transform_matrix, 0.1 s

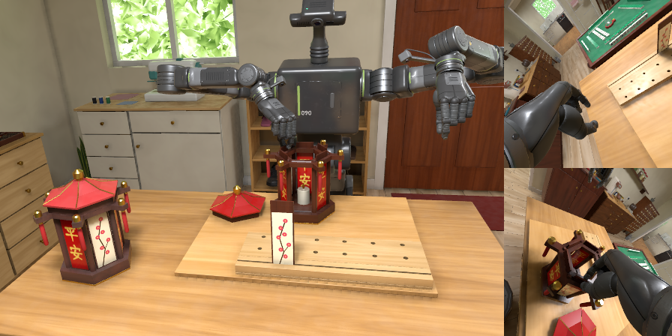R 388 -78 213, 5 5 -100, 60 80 7, 0, tips 15 38 125, 16 58 126, 7 45 63, -10 43 56, -22 42 51. L 506 317 290, 6 -1 -100, -100 0 -6, 18, tips 15 -23 124, 15 -70 126, 6 -43 74, -10 -40 66, -22 -39 60. Base. Camera 1505 74 589, -91 -21 -37, -20 98 -6
right matrix: -0.797 0.602 0.051 0.388 0.604 0.795 0.053 -0.078 -0.009 0.073 -0.997 0.213; gripper: 0.000; thumb: 0.015 0.038 0.125; index: 0.016 0.058 0.126; middle: 0.007 0.045 0.063; ring: -0.010 0.043 0.056; little: -0.022 0.042 0.051
left matrix: 0.003 -0.998 0.060 0.506 -1.000 -0.003 -0.005 0.317 0.005 -0.060 -0.998 0.290; gripper: 0.018; thumb: 0.015 -0.023 0.124; index: 0.015 -0.070 0.126; middle: 0.006 -0.043 0.074; ring: -0.010 -0.040 0.066; little: -0.022 -0.039 0.060
base: 0.000 0.000 0.000

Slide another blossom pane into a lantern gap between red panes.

right matrix: -0.778 0.626 0.052 0.396 0.628 0.777 0.051 -0.076 -0.008 0.072 -0.997 0.235; gripper: 0.011; thumb: 0.015 0.028 0.125; index: 0.015 0.065 0.126; middle: 0.007 0.045 0.068; ring: -0.010 0.042 0.060; little: -0.021 0.040 0.054
left matrix: 0.001 -0.998 0.062 0.506 -1.000 -0.002 -0.006 0.317 0.006 -0.062 -0.998 0.290; thumb: 0.015 -0.024 0.124; middle: 0.006 -0.044 0.074; little: -0.021 -0.039 0.059
